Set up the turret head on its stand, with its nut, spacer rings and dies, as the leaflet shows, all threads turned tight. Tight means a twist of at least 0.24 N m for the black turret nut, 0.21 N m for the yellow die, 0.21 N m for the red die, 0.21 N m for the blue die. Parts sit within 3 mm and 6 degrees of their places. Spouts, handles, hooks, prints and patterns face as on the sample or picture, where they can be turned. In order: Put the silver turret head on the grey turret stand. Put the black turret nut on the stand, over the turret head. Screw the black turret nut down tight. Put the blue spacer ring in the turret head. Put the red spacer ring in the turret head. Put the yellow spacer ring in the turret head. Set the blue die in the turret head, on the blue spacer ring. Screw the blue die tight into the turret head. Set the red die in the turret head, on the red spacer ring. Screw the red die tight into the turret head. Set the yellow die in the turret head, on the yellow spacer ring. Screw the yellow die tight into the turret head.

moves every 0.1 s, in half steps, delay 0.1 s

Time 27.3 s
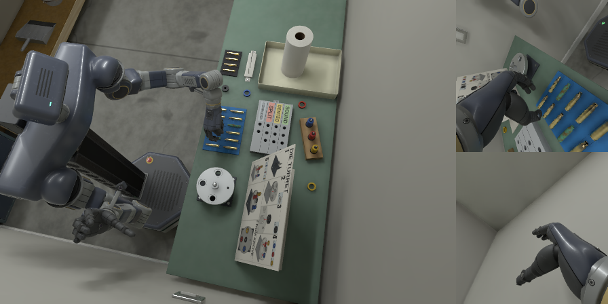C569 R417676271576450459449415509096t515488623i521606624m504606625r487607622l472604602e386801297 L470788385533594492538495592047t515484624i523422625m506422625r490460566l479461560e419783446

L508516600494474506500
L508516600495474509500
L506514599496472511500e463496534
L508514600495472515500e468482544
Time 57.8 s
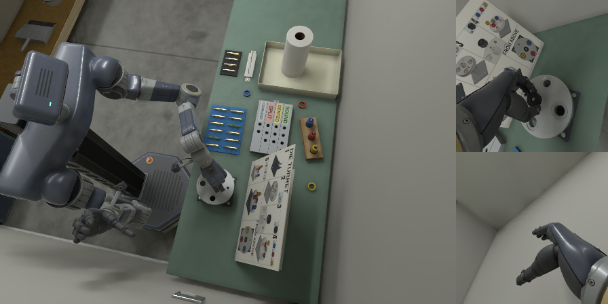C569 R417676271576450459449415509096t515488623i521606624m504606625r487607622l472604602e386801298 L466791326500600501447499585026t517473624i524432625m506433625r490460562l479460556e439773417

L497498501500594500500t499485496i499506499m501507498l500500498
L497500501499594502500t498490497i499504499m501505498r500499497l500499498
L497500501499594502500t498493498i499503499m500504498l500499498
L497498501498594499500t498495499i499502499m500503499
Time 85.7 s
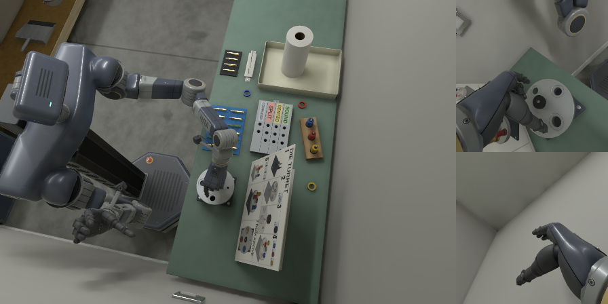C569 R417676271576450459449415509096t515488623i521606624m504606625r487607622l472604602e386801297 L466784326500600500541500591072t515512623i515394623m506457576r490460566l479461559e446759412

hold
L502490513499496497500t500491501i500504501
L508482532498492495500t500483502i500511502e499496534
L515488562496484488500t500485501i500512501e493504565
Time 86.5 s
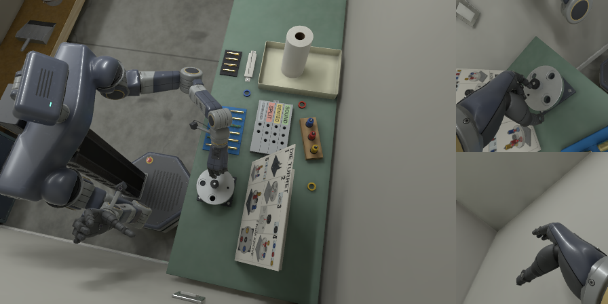C569 R417676271576450459449415509096t515488623i521606624m504606625r487607622l472604602e386801297 L471783344512599497525500597042t515491625i515412625m506456574r490460566l479461559e441763431

L526518602495470484500t500497500i500505500e437538578
L526518602495470484500i500503500e432536570
L526518602494470485500t500497500e428538556
L527516600496470488500t500493499i500508499m500500499r500500499e430534544
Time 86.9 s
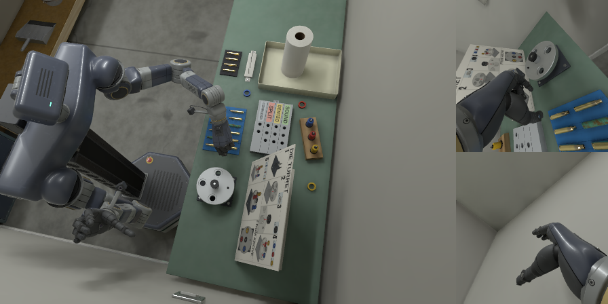C569 R417676271576450459449415509096t515488623i521606624m504606625r487607622l472604602e386801297 L478787367526596496501503600033t515486625i515420625m506456574r490460566l479461559e427773449

L529516601497472490500t500499500i500501500m500500501r499500500e435530535
L529518601498472493500e440526526
L530518599498470493500m500500501e447522520
L530516599499468496500e454516516
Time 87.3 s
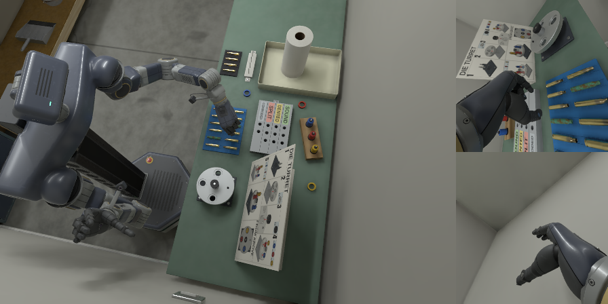C569 R417676271576450459449415509096t515488623i521606624m504606625r487607622l472604602e386801298 L485791390534594500479507598029t515484624i515423625m506456575r490460566l479461559e411780457

L530516599501470498500r501500500e464510513
L530516599502470501500e473504512
L530518599503470503500e481500512
L530520599505470504500e487496513
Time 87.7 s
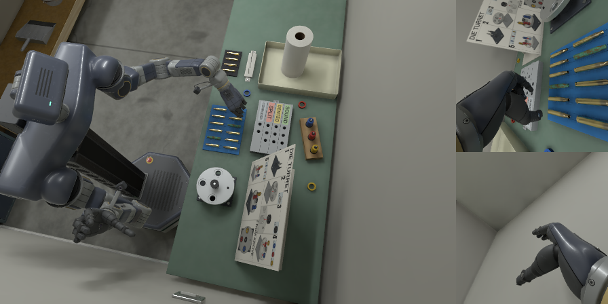C569 R417676271576450459449415509096t515488623i521606624m504606625r487607622l472604602e386801298 L492795412535594508457508590030t515485625i515422625m506456575r490460566l479461559e402782460

L530520597505470504500e494492511
L529524588507470504500e497492508
L525526576507474504500e502492507
L516526552506482502500
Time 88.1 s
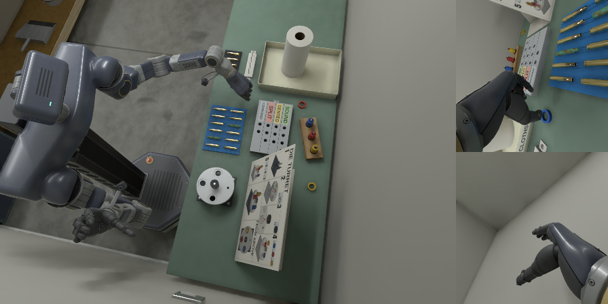C569 R417676271576450459449415510096t515488623i521606624m504606625r487607622l472604602e386801298 L498800434528594518437503578030t515485625i515422625m506456575r490460566l479461559e401781462

L507524528504490501500
L501514511
hold
hold
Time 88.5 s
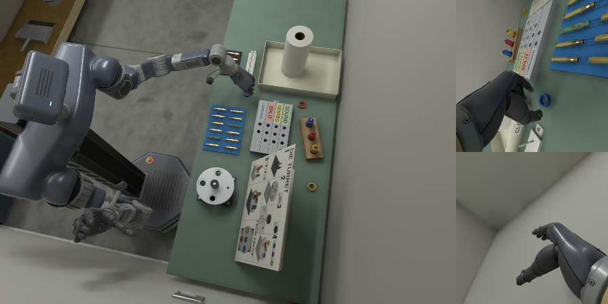C569 R417676271576450459449415509096t515488623i521606624m504606625r487607622l472604602e386801297 L501805443524594523431500572030t515485625i515422625m506456575r490460566l479461559e400781462

hold
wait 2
L499496496
hold
hold
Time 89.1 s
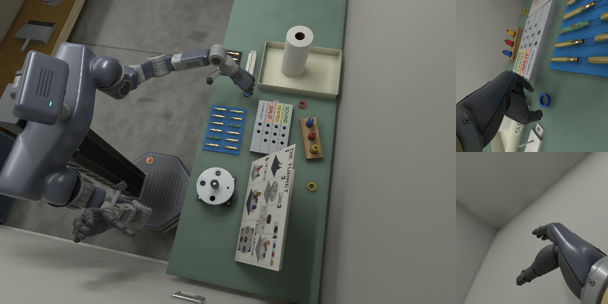C569 R417676271576450459449415509096t515488623i521606624m504606625r487607622l472604602e386801297 L501805442524594523431500572030t515485625i515422625m506456575r490460566l479461559e401781462

hold
L498510499t500496500i500503500m500500499
L498522499t500492499i500507499m500500497r500499498l500500499
L498526499t500497500i500502500m500500499r499500500l501500500
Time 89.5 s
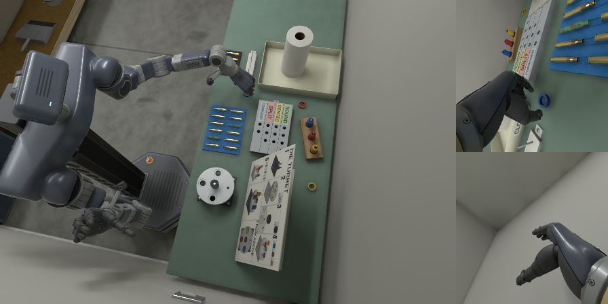C569 R417676271576450459449415509096t515488623i521606624m504606625r487607622l472604602e386801297 L501807442524594523431500572028t515483625i516424625m506456574r490460566l479461559e400782462

L498522499503500499500t500497500i500503500m500500501l500500501
L496518499t500497500i500503500r500500501l500500501
L496514499t500496500
L498506499500498500500t500496500i500504500
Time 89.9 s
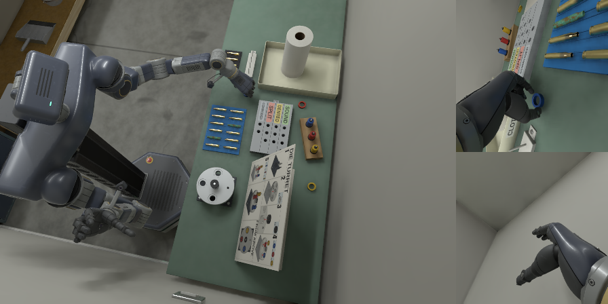C569 R417676271576450459449415509096t515488623i521606624m504606625r487607622l472604602e386801297 L501812442525594524431500572020t515478624i516429625m506457574r490460566l479461560e399784460

Lt500496500
Lt500497499l500500499
Lt501491498i501509498m500500497r500500497l500500498
Lt501485496i501516496l501500497
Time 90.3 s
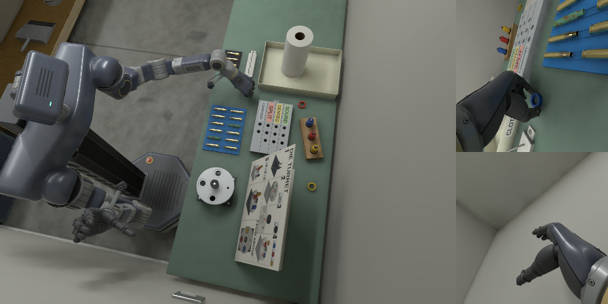C569 R417676271576450459449415509096t515488623i521606624m504606625r487607622l472604602e386801297 L501812442524594524430500571018t515476624i516429625m506457574r490460566l479461559e399784460

Lt501485496i502516496m500500497r500500497
Lt501483496i502516496m500500497r500500497l501499497
Li502516496m500500497r500500497
Lm500500497r500500497l500500498
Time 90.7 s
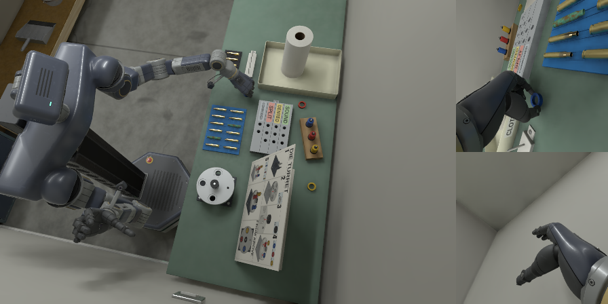C569 R417676271576450459449415509096t515488623i521606624m504606625r487607622l472604602e386801297 L501812442525594524430500571016t515474624i516431625m506456570r490460562l479460556e399784460

L497486497m500500497r500500497l500500498
L494472492
L489458471t502486496i502514496m500500497r500499497l500499498
L483444445t502487497i502512497m500500497l500499498e513486506
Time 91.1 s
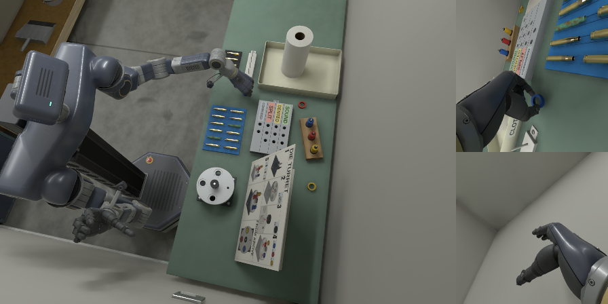C569 R417676271576450459449415509096t515488623i521606624m504606625r487607622l472604602e386801297 L500808441524594524430500571010t514471624i516436624m506456566r491460559l479460553e399784460

L476446422t502489497i501509498e516488501
L471456406t501491498i500506499m500499498r499499499l500499499e522496493
L469466399t501494498i500503499e526500486
L467472398t501496499i500501500m500499500r499498500e529500483
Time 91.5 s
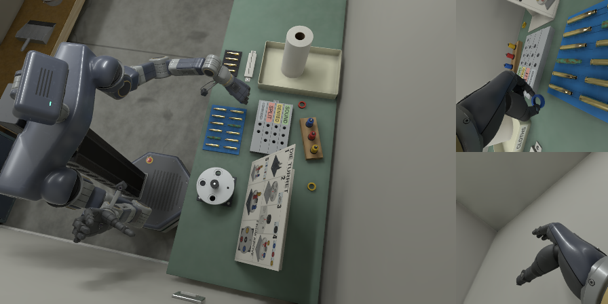C569 R417676271576450459449415509096t515488623i521606624m504606625r487607622l472604602e386801298 L495798423525594525430500571010t515471624i515436625m506456563r490459557l478459551e403782460

L468476396t500497500i500501500m500500502r500499501l500500501e535498478
L468478396t500499500i500501500m500500504r500500503l501501502e543496474
L466478395i500501500m500501504r500501503l501501503e548494470
L465478397t500498500i500502500m500501504r500501504l501501503e552490465
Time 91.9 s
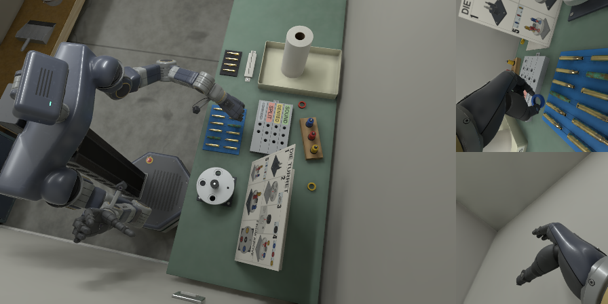C569 R417676271576450459449415509096t515488623i521606624m504606625r487607622l472604602e386801298 L489793400525594525430500571011t515471624i515434625m506456566r490458558l479459553e410782456

L467478398t500499500m500500504l500501503e557486458
L468478396i500501500r500501503e561482451
L468478396498502499500m500500503l500500502e562480443
L467478398e559478433
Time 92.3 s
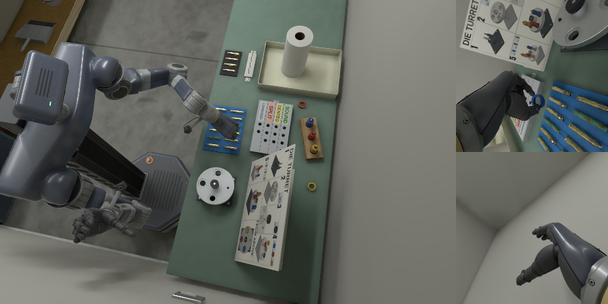C569 R417676271576450459449415509096t515488623i521606624m504606625r487607622l472604602e386801298 L482788377525594525430500571011t515471624i515434625m506456570r490459562l478460556e423778446

L467478398m500500502r500500501l501500501e557474426
L467478398r500500501e553470419
L467478398r500500501e549468413
L467478398l500500501e540468408
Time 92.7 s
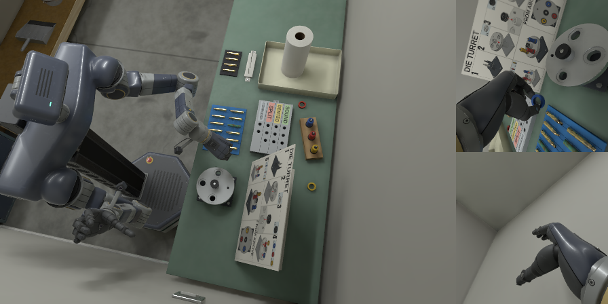C569 R417676271576450459449415509096t515488623i521606624m504606625r487607622l472604602e386801298 L475783354525594524430500572011t515471624i515434626m506457572r490460564l479460558e436773431

L467480398m500500501e531468405
L465482397e522468404
L465492397e512472405
L469508399e499480409
